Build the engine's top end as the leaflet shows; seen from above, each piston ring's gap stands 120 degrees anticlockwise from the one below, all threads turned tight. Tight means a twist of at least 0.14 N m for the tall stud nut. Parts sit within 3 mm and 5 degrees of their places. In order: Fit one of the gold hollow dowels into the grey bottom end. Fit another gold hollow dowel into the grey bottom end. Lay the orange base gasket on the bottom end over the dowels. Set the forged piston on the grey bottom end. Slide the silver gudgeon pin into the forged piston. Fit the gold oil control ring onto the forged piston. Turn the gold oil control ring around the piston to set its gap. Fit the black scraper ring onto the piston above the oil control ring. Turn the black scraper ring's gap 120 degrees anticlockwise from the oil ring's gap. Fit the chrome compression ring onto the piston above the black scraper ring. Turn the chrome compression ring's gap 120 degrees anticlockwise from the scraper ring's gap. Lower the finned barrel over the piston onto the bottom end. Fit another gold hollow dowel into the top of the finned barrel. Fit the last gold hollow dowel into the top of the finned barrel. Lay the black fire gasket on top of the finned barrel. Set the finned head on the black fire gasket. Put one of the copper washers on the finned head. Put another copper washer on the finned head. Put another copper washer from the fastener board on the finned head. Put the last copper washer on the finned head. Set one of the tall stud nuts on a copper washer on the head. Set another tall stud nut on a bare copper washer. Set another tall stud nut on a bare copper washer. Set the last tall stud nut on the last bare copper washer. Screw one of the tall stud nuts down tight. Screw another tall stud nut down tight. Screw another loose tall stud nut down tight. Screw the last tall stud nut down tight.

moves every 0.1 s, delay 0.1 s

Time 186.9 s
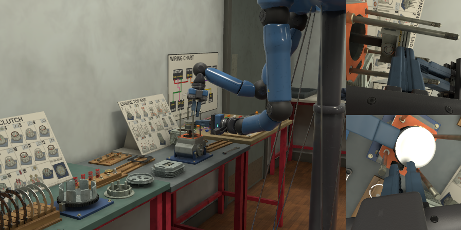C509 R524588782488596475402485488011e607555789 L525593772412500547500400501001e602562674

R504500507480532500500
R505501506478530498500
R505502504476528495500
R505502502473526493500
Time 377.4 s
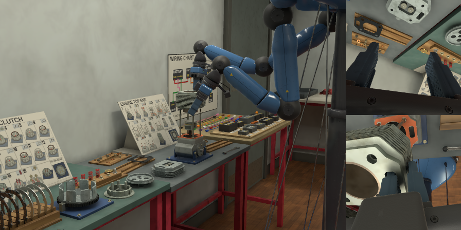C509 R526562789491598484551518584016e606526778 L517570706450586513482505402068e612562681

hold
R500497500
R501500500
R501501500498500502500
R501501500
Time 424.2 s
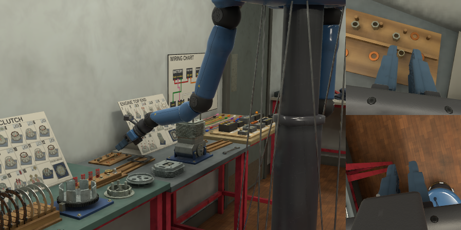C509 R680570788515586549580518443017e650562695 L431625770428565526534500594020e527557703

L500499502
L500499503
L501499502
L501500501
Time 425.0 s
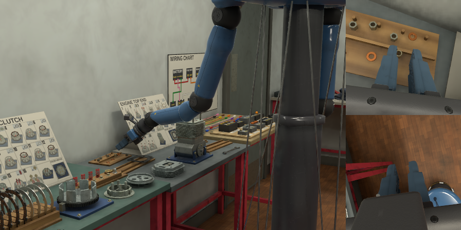C509 R680570788515586549580518443017e650562695 L430625771428564526534500594020e526557704

R500500500 L487512502
L489513502
L493512501
L497510500
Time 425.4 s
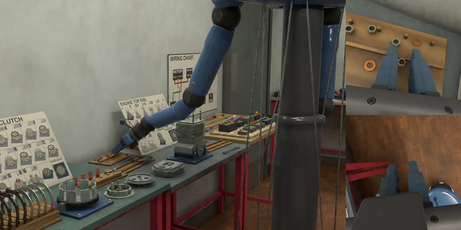C509 R680570788515586549580518443017e649562695 L425630772427564526534500594020e520554709

L500505500
L501501500
hold
L500500500501500500480
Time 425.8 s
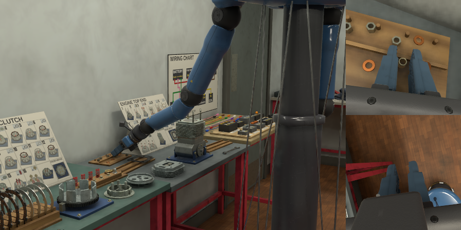C509 R680570788515586549580518443017e649562695 L425632772427564526534500594020e517552711

hold
hold
hold
hold
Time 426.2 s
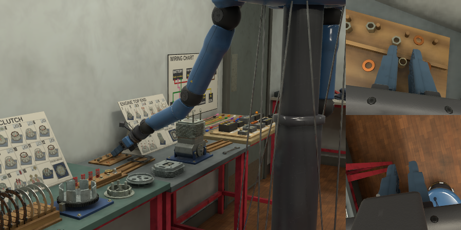C509 R680570788515586549580518443017e649562695 L425633772427564526534499594014e517552711

hold
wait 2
L500489500
L501477499499500500500
L508467496498500501500
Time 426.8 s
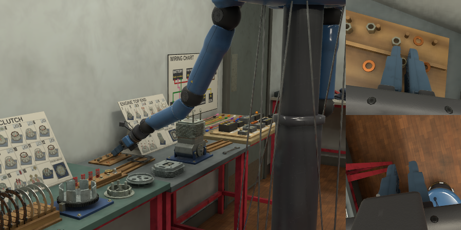C509 R680570788515586549580518443017e649562695 L425632772427564526533499594011e518553710

L516460493498501502500
L525457492498502502500
L531457493497502502500
L536459493497501502500
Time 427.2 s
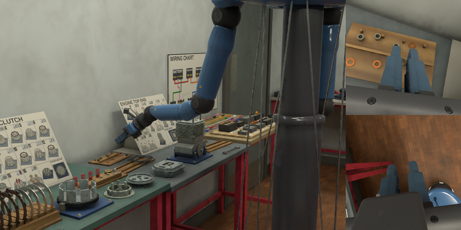C509 R680570788515586549580518443017e649562695 L431614769427563526535503594011e530559700

L540461494498500502500
L543464495499500502500
L544466495499500502500
L545468495499500502500
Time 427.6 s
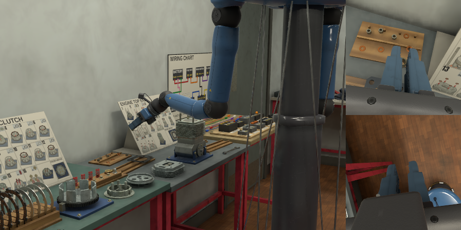C509 R680570788515586549580518443017e649562695 L449597767426562525536507593011e543562690

L547470496500500502500
L548472496
L549473496
L550475497
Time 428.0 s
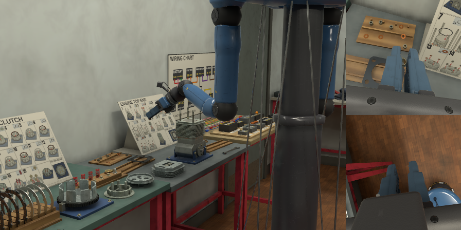C509 R680570788515586549580518443017e649562695 L470583765424560525537508593011e550563680

L550476497501499501500
L551478497
L552481498501499500500
L550485498502498499500
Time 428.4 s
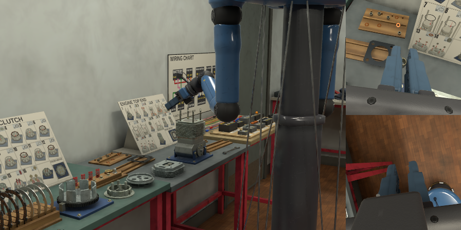C509 R680570788515586549580518443017e649562695 L490573764424560525536507593011e550563674

L547488498502498498500
L541495499502498496500
L533504500503498495500
L520511501503498496500
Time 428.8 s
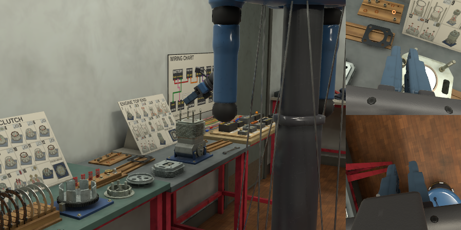C509 R680570788515586549580518443017e649562695 L514567763425561525535504594011e548563675

L508515501
L501511500500500499500
hold
hold
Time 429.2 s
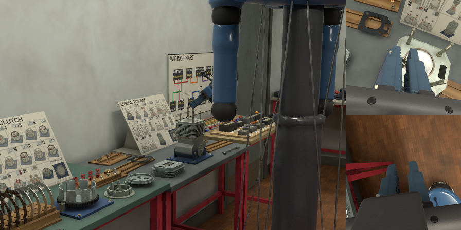C509 R680570788515586549580518443017e649562695 L519572763427564526533500594011e547563675

hold
L500502501
L500505501
L500506500
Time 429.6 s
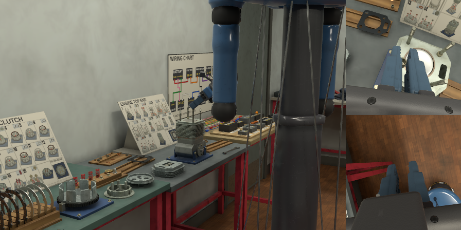C509 R680570788515586549580518443017e649562695 L519573764427564526533500594011e547563675

L500505500
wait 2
L500500500
hold
L500502500
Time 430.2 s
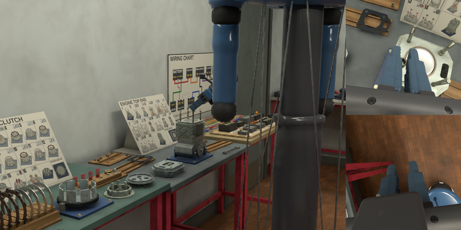C509 R680570788515586549580518443017e649562695 L519575764427564526533500594011e547563674

L500510500
L500518500
L500520500
L500519500
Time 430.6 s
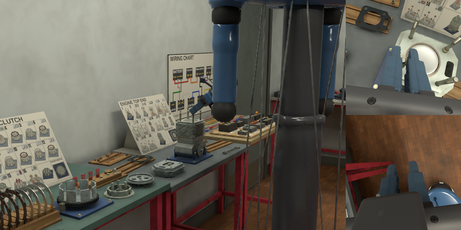C509 R680570788515586549580518443017e649562695 L519580764427564525533500594011e547562673

L500515500
L500511500
L500507500
L500505500
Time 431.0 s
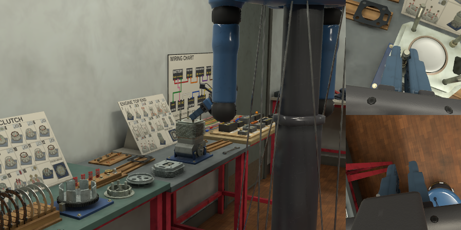C509 R680570788515586549580518443017e649562695 L519586764427564526533500594011e547562671

L500504500
L500504500
hold
hold
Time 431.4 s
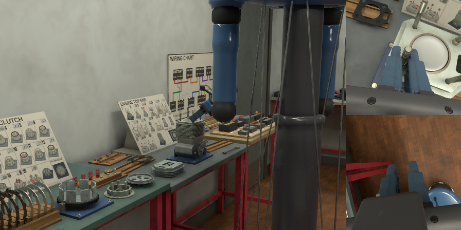C509 R680570788515586549580518443017e649562695 L519588764427564526533500594011e547562671

hold
L500500500500500500510
L500500500500500500509
hold
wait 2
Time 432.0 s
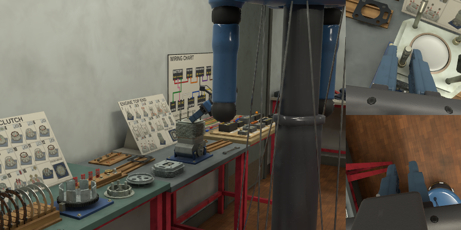C509 R680570788515586549580518443017e649562695 L519588764427564526533500594020e547562671

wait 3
L500489499
L500477499
L500470500
L500468500501499499493
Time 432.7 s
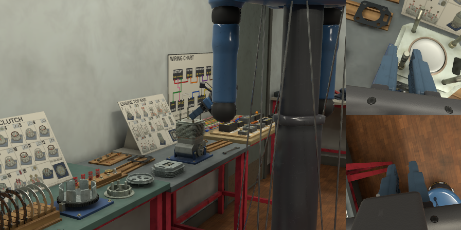C509 R680570788515586549580518443017e649562695 L519583763427564526533500594020e547562671

L497472499504493496500
L493478499509485492500
L488484499513478489500
L484488500514474487500
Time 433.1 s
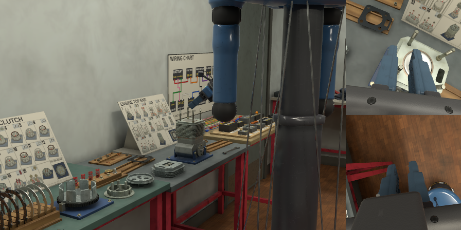C509 R680570788515586549580518443017e649562695 L518571763429567522522491597019e548563677

L479493502515472486500
L476498503515472487500
L474503504514471488500
L473506504514470489500
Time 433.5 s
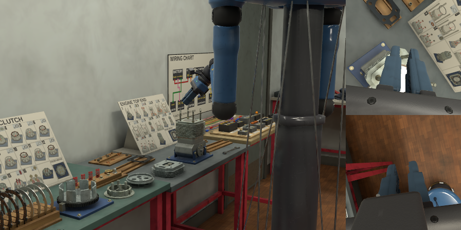C509 R680570788515586549580518443017e649562695 L510568763436576512483471594013e549563688

L472510505514470490500
L471514506514470490500
L471518505512469491500
L472521505511469491500
